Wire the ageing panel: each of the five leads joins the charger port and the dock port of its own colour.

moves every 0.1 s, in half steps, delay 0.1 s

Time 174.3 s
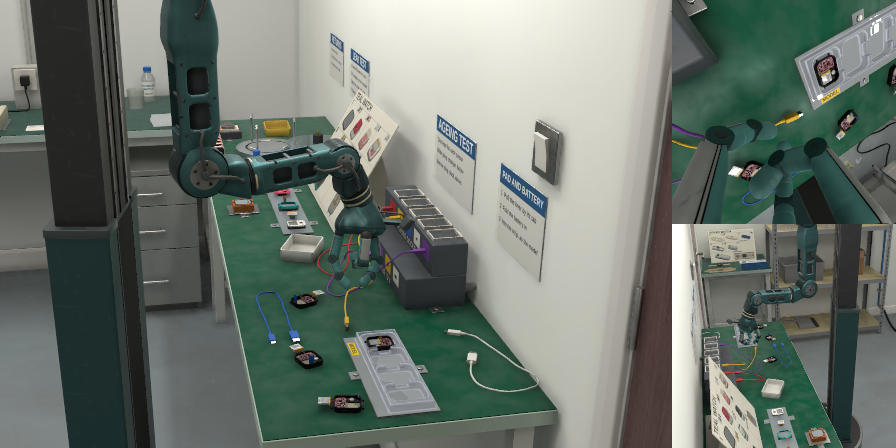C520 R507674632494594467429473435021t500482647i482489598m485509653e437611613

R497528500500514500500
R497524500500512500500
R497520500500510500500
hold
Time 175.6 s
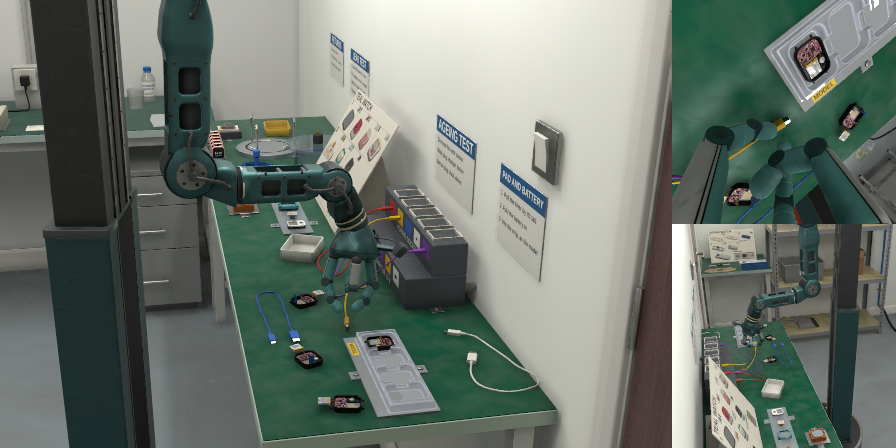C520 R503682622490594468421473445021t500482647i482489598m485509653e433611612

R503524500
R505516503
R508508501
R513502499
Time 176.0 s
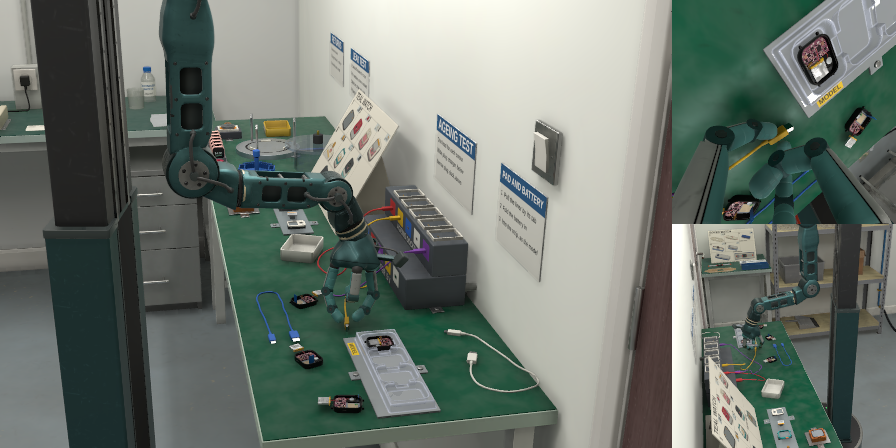C520 R504687622490594468421473445021t500482647i482489598m485509653e434611613

R514498498
R516498500
R516500500
R514502501
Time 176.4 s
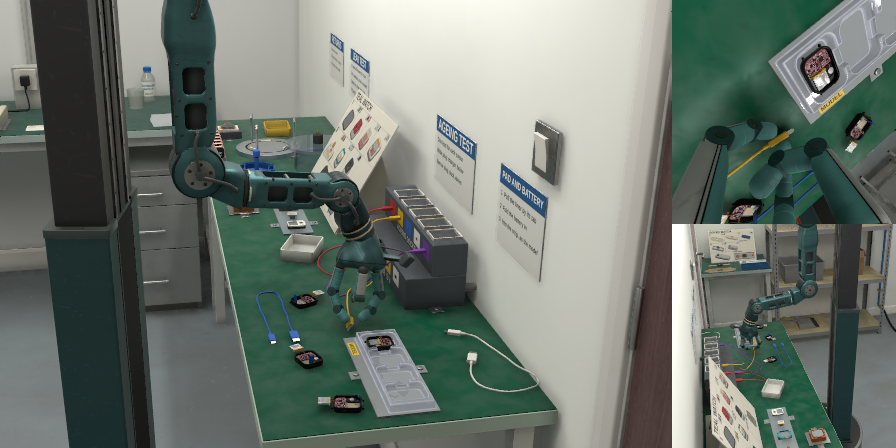C520 R507687622490594468421473445021t500482647i482489598m485509653e436611613

R510504499
R507502499
R506496500m499501500
R503490500
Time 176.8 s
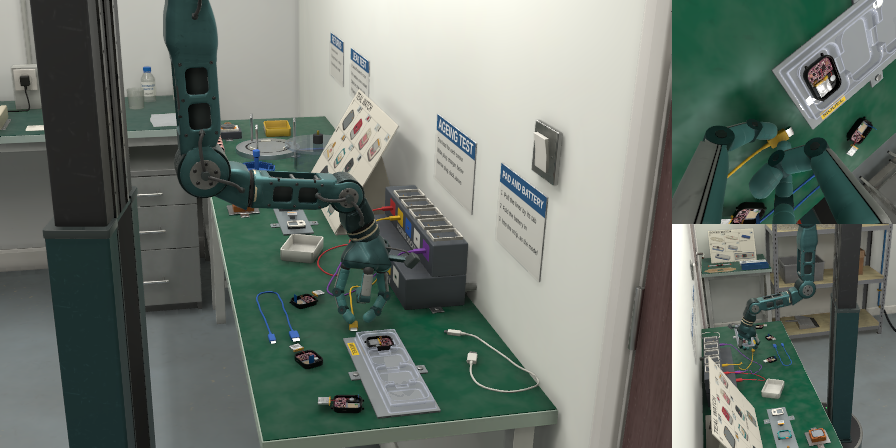C520 R509687622490594468421473445021t500482647i482489598m485509652e439611614

R503482500
R503478503
R500480521
R499486541m501500500
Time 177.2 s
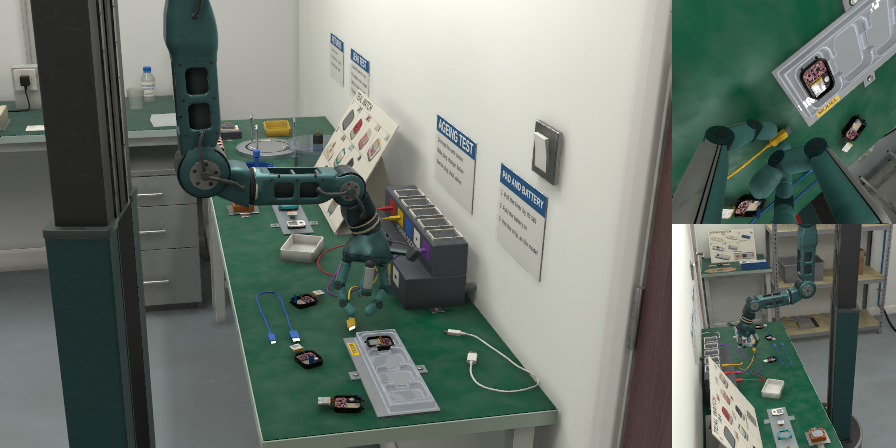C520 R509683623490594468421473445022t500482647i482489598m484509652e439611614

R500492545
R500494540
R500496524
hold
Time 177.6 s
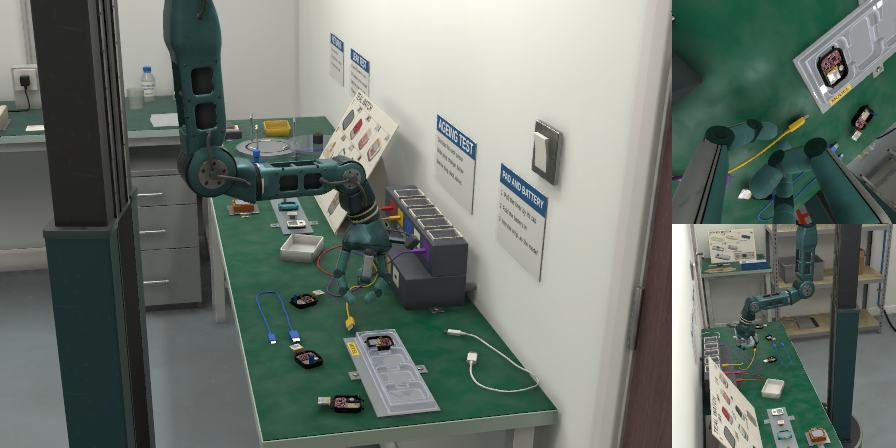C520 R509681632490594468421473445021t500482647i482489598m485509652e441611615

hold
hold
hold
hold
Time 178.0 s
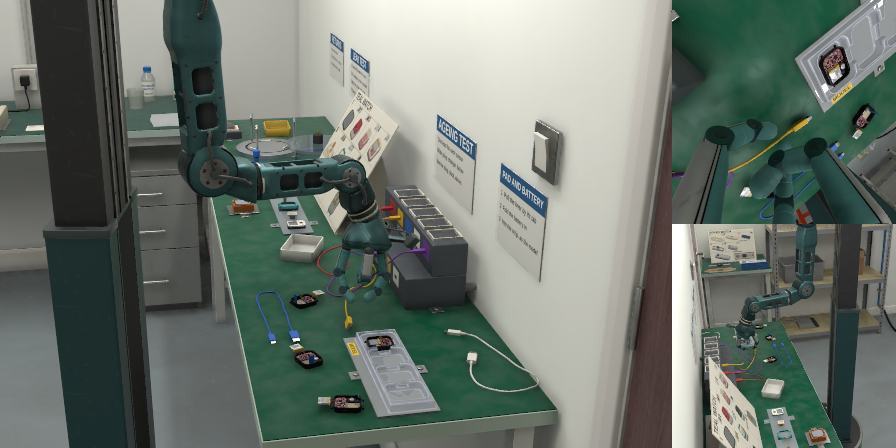C520 R509681632490594468421473445021t500482647i482489598m485509652e441611615

hold
hold
hold
hold
R496496493498502501500
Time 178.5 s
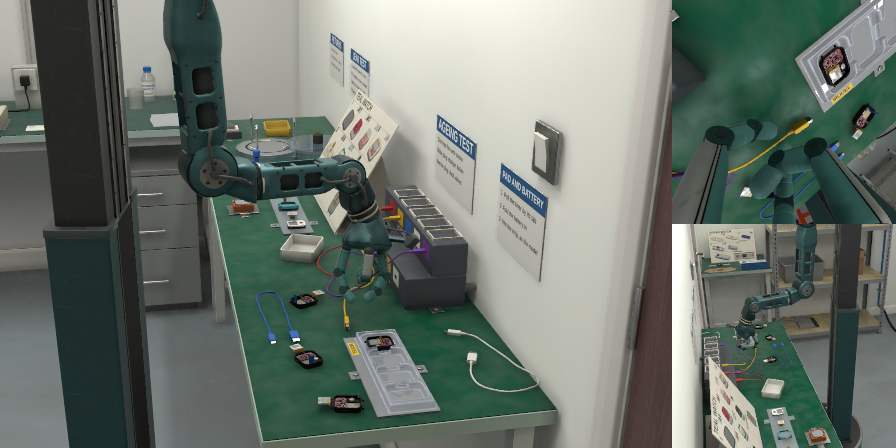C520 R509681632490594468421473445021t500482647i482489598m485509652e441611615

R493492482496504501500
R489490472494506502500
R487486464494508502500
R482480452493510504500
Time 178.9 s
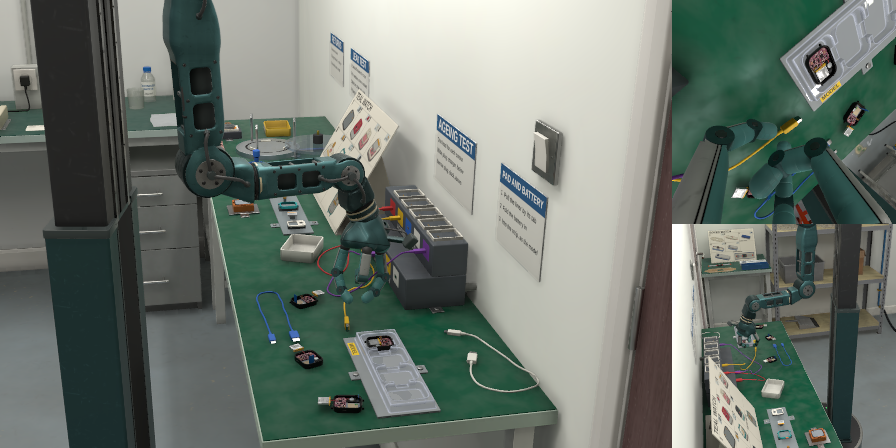C520 R507679627488593465420470448021t500482647i482489598m485509652e440611614

R477476440491512505500
R471470427487516506500
R466466418485518507500
R464464412484520509500
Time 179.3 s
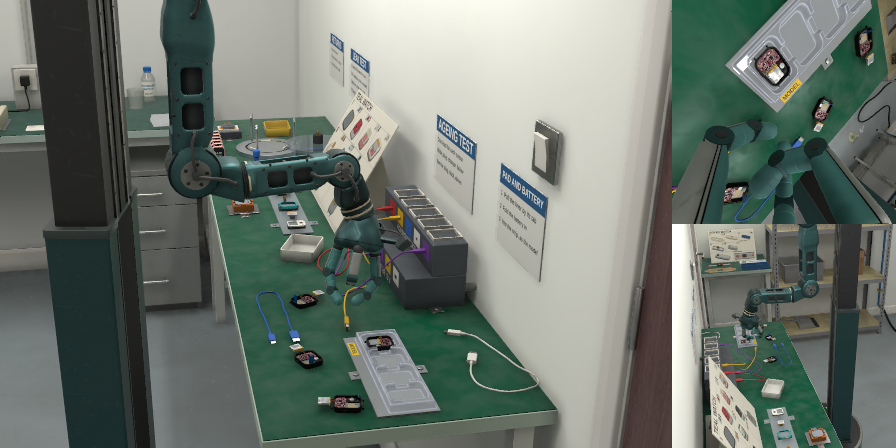C520 R502673613481590460416464459021t500482647i482489598m485509652e435611613

R464462410482520507500
R462462411482520507500
R464462412482520507500
R465462417484520509500
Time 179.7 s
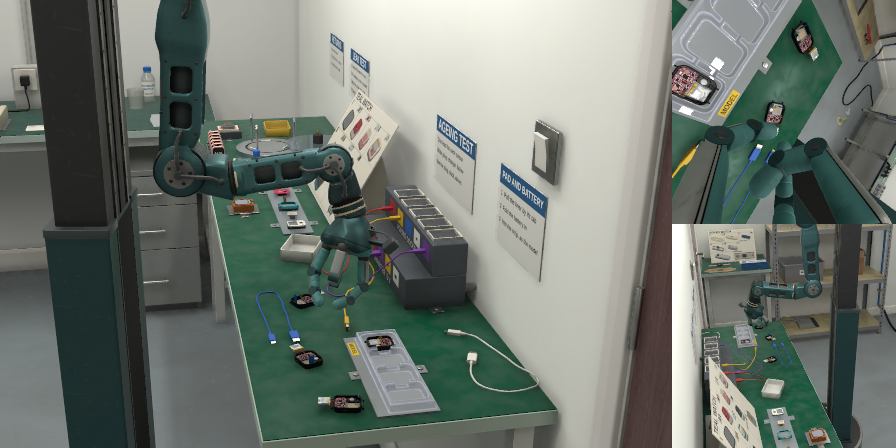C520 R493665594469584454413456477021t500482647i482489598m485509652e430611614

R468466424484518509500
R475472437487514506500
R479478452488510505500
R488488474
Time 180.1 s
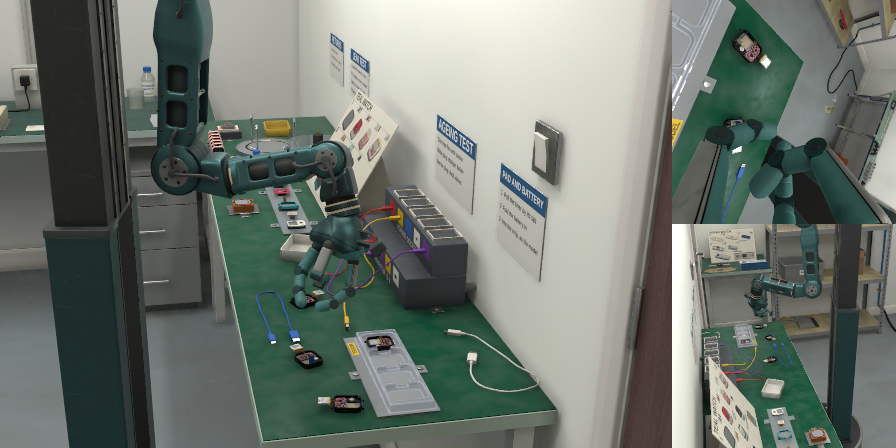C520 R486658578460577451414450492021t500482647i482489598m485509652e430611616

hold
hold
R500500500
B499500501
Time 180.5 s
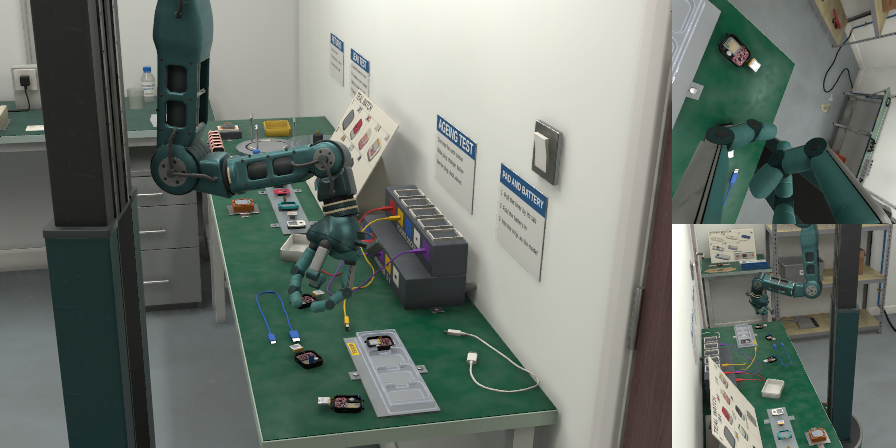C520 R485657576458576450414449494021t500482647i482489598m485509652e430611616

B495500507
B487500520
B477499535
R494498502 B468499549
